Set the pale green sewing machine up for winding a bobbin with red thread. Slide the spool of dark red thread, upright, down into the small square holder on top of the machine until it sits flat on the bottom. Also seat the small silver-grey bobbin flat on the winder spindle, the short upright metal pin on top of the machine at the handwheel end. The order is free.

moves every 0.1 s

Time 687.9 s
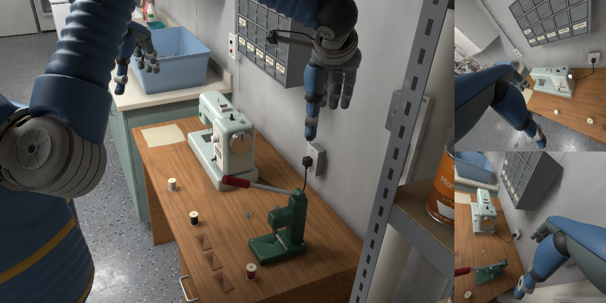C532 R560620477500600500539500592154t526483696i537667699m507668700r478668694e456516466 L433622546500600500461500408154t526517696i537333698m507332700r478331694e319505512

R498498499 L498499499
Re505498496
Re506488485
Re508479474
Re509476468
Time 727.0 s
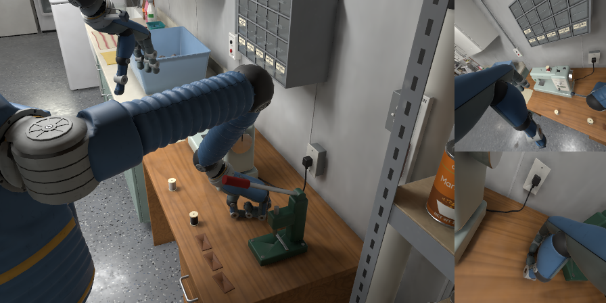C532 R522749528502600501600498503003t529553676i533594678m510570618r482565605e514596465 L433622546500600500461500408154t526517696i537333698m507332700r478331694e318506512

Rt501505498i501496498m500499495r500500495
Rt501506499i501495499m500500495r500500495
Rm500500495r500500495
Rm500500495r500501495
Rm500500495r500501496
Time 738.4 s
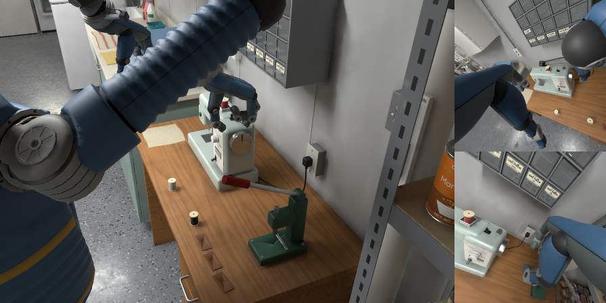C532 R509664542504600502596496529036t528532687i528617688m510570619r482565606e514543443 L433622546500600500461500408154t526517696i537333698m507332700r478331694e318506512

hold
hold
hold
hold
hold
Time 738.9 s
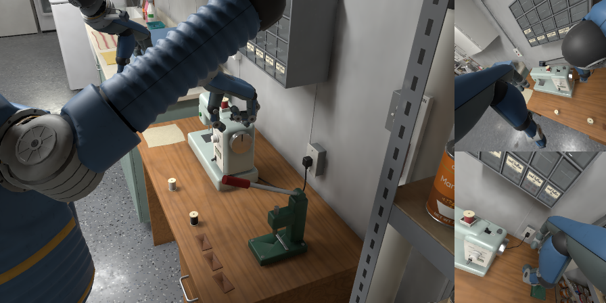C532 R509664542504600501596496529036t528532687i528617688m510570619r482565606e514543443 L433622546500600500461500408154t526517696i537333698m507332700r478331694e318506512

done
